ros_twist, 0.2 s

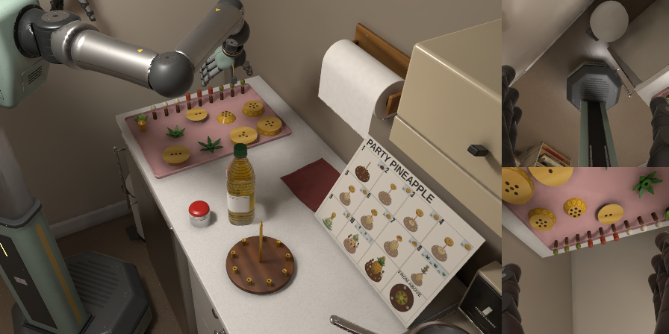R 406 -542 288, 40 30 -87, -54 84 4, 126, tips 0 -75 145, 23 74 147, 0 74 147, -23 74 147. L 570 124 308, 0 0 -100, 0 -100 0, 126, tips 0 76 145, 23 -74 147, 0 -74 147, -23 -74 147. Base. Camera -814 -1051 1113, 69 24 -68, 33 -94 0

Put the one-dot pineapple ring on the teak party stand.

right_twist: {linear: {x: 0.026, y: 0.045, z: -0.019}, angular: {x: 0.00, y: -0.12, z: 0.24}}
right_gripper: {position: 0.126}
right_thumb: {thumb_x: 0.000, thumb_y: 0.000, thumb_z: 0.000}
right_index: {index_x: 0.000, index_y: 0.000, index_z: 0.000}
right_middle: {middle_x: 0.000, middle_y: 0.000, middle_z: 0.000}
right_ring: {ring_x: 0.000, ring_y: 0.000, ring_z: 0.000}
left_twist: {linear: {x: 0.000, y: 0.000, z: 0.000}, angular: {x: 0.00, y: 0.00, z: 0.00}}
left_gripper: {position: 0.126}
left_thumb: {thumb_x: 0.000, thumb_y: 0.000, thumb_z: 0.000}
left_index: {index_x: 0.000, index_y: 0.000, index_z: 0.000}
left_middle: {middle_x: 0.000, middle_y: 0.000, middle_z: 0.000}
left_ring: {ring_x: 0.000, ring_y: 0.000, ring_z: 0.000}
cmd_vel: {linear: {x: 0.000, y: 0.000}, angular: {z: 0.00}}
